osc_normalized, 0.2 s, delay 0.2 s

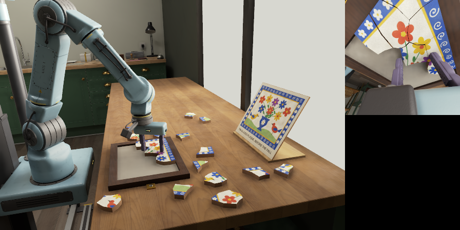R 405 -140 36, 0 0 -100, 91 -43 0, 54. Base. Camera 358 -933 397, 18 94 -30, 98 -20 -5

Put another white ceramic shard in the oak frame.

[-0.026, 0.067, 0.093, 0.000, 0.001, 0.083, -0.64, 0.000, 0.000, 0.000]
